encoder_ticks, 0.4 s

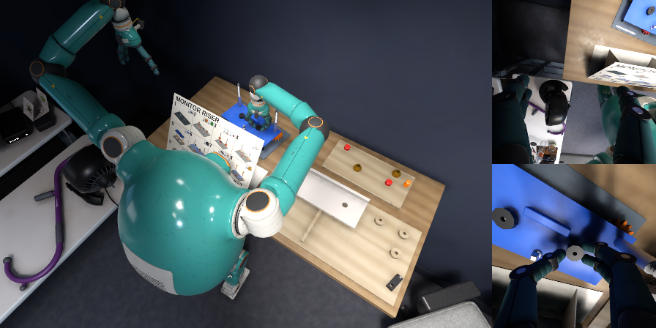R joints 99 29 -78 78 -90 85 -36, 502 10 913, 1 0 -100, 26 -96 0, 23, tips 0 -21 144, 12 19 146, -12 19 146. L joints 148 104 -102 104 -61 115 -58, 332 410 1216, -1 -1 -100, 0 -100 1, 126, tips 0 75 145, 12 -74 147, -12 -74 147. Torso joints 466. Base. Camera -220 -358 1876, 46 28 -84, 48 -88 -3
3174,2380,1162,2936,1026,3014,1637,23,0,-21,144,12,19,146,-12,19,146,3735,3235,887,3228,1355,3354,1385,126,0,75,145,12,-74,147,-12,-74,147,466,0,0,2048

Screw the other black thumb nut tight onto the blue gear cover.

3173,2383,1163,2942,1023,3016,1071,22,0,-20,145,12,16,146,-12,21,147,3735,3234,887,3228,1355,3354,1385,126,0,75,145,12,-74,147,-12,-74,147,466,0,0,2048
